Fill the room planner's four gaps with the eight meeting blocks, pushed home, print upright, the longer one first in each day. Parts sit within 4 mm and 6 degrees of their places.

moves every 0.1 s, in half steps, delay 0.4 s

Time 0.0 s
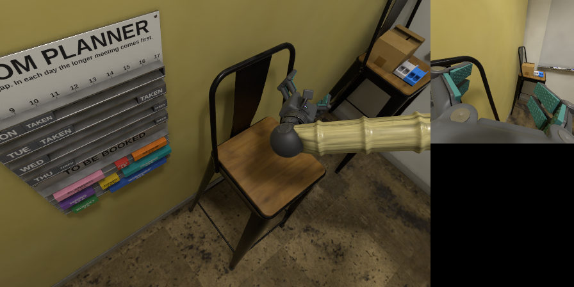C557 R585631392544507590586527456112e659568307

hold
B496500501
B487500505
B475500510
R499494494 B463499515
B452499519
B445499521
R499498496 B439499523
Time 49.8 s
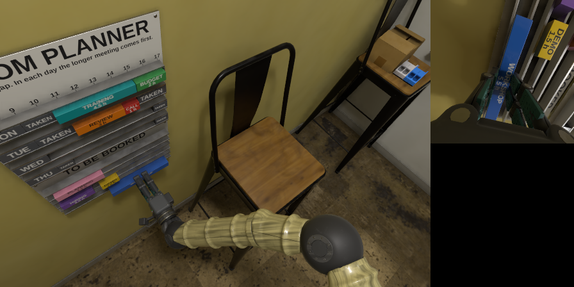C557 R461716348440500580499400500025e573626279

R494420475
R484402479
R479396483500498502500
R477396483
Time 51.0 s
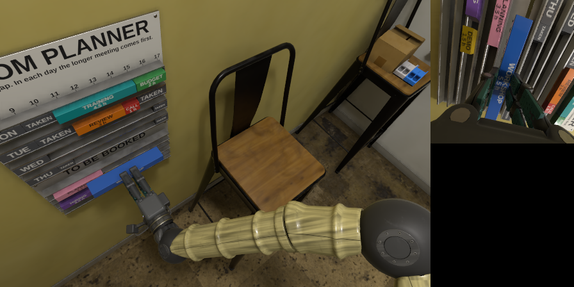C557 R459672332439500580500400500025e581589274

R475448508
R474474519502500501500
R478490526
R485498522
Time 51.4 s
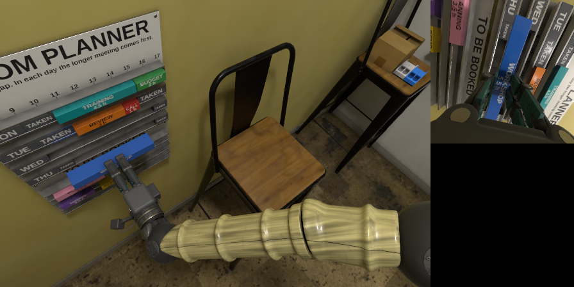C557 R454650329439500580500400500025e581574267

R491498513500500500500
hold
R498500500
hold
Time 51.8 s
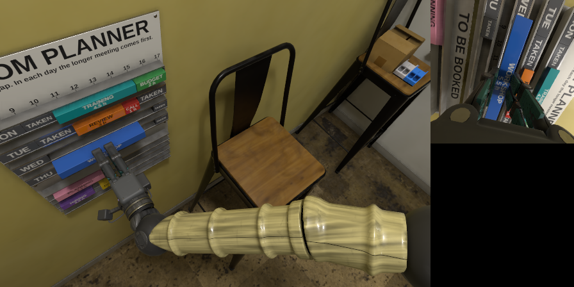C557 R449643333440499580500400499025e579573265

R500500500
hold
hold
R498498500
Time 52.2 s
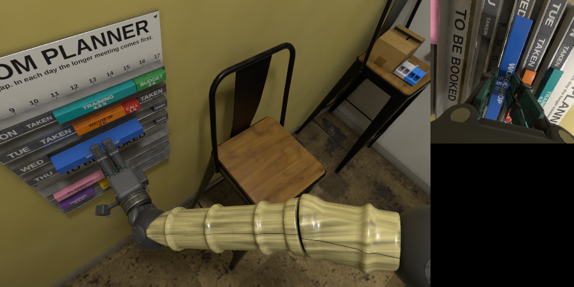C557 R448643334440499580500400499025e578573265

R495500503
R491500504
R491500506
R494498508
R494498508
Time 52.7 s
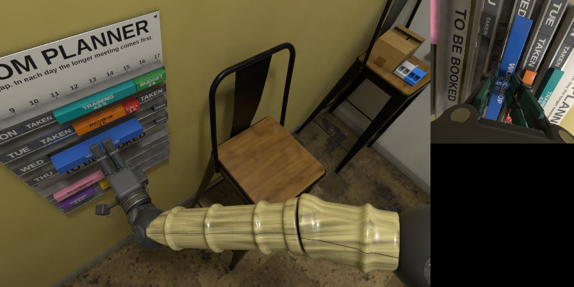C557 R448643335440499580500400499025e578574265

R494498508
R493500506
R493500506
R492498508500502500500
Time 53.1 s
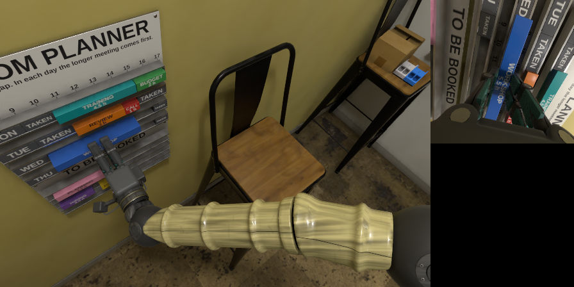C557 R446643336440499580500400499025e576575266

R492498508
R493500506
R493500506
R494500508
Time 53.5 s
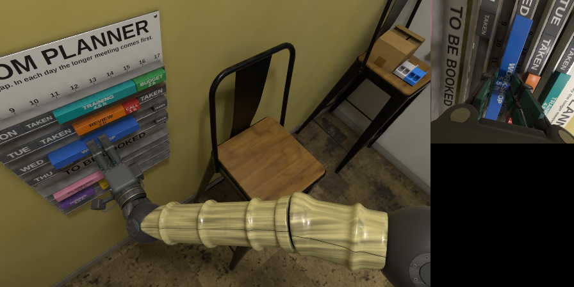C557 R444643338440499580500400499025e575576266

R494500508
R495498505
hold
R498498500
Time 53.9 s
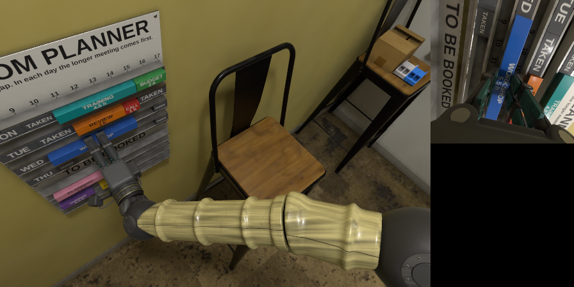C557 R443643340440499580500400499025e573576266

hold
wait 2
R499500502500500500515
hold
hold
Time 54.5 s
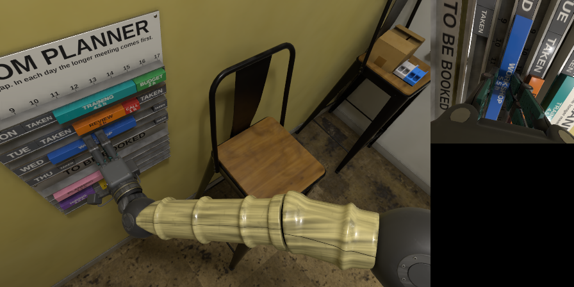C557 R442643341440499580500400499025e573577266

hold
hold
hold
hold
R509500487
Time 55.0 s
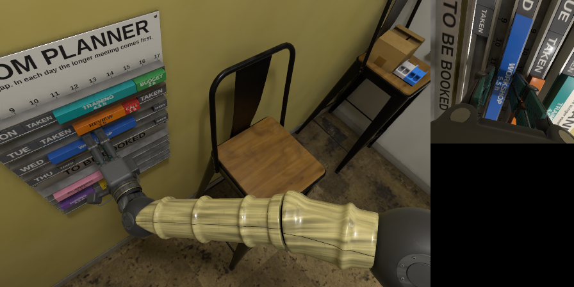C557 R442643341440500580500400499041e573577266

R520502474
R527512462
R527530460
R515566471
R504592483
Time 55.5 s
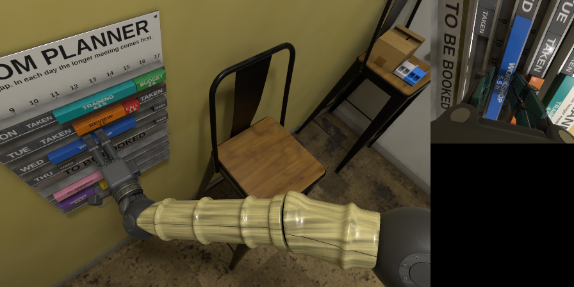C557 R444643338440500580500400499041e574576266

R498588490
R497568495500500500500
R497556495
R497556497
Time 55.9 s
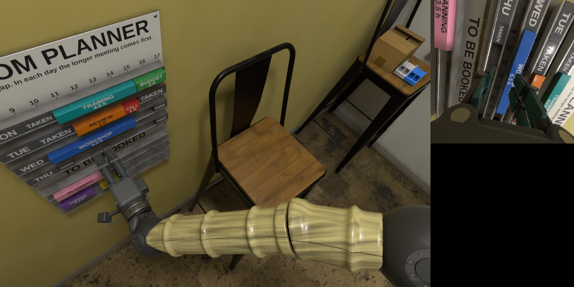C557 R448653332440500580500400500041e576578267

R495558497
R495556497
R497556497
R497560497
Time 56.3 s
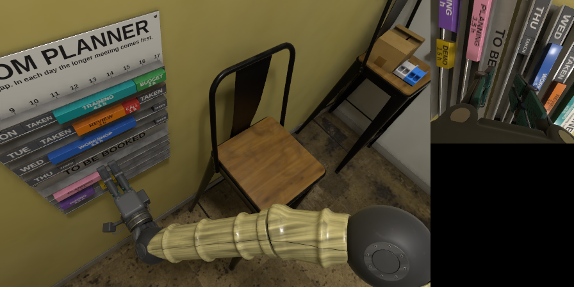C557 R447668331440500580500400499041e572588270

R495578495e474552504
R491592498
R486580503
R486558510
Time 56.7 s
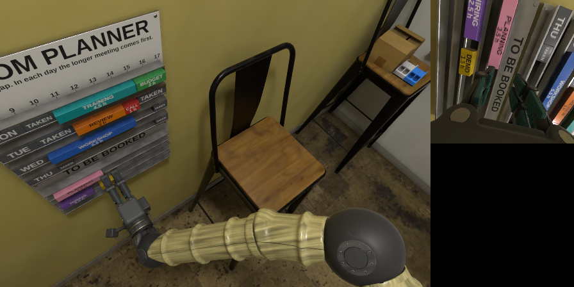C557 R446681330440500580500400500041e568597272

R488530511
R492512508
R496500507498500499500
hold
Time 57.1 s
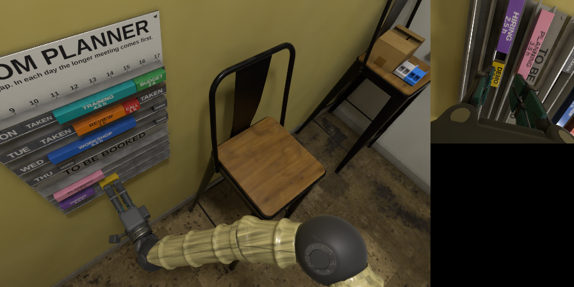C557 R444699331440500580500400499041e561613273

hold
hold
hold
R495498505502498500500
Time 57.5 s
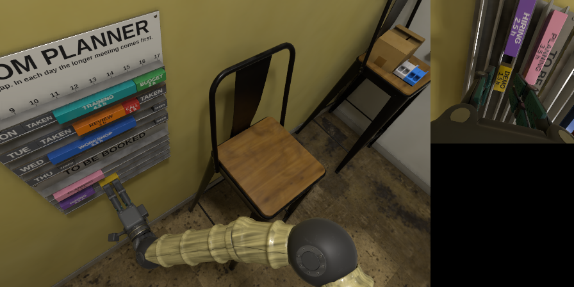C557 R442701333440501580499400500041e560615273

R491498513502496500500
R487500516500496500500
R487500516
R488500511
R494500508
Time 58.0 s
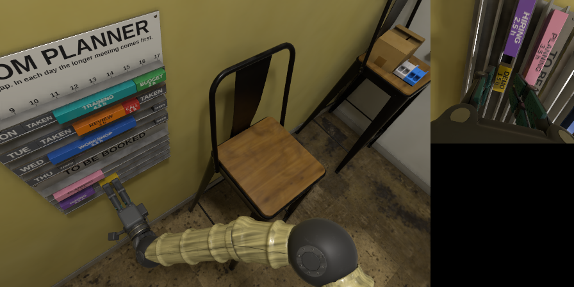C557 R441700334439500579499400500041e560615273

hold
hold
R500498500500500500460
hold
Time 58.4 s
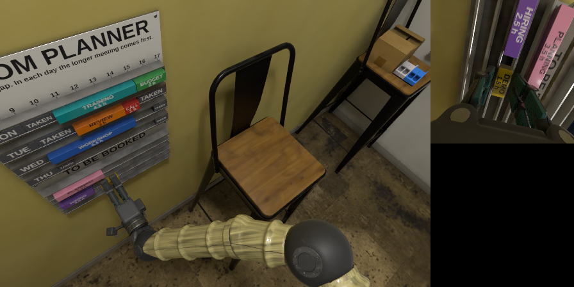C557 R439700337438500579499400500041e559616273

hold
hold
hold
hold
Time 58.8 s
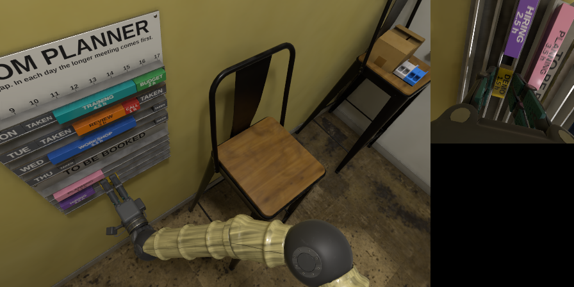C557 R439700337438500579499400500027e559617273

R504500493
R509500485
R513500480
R519500477
R524500471
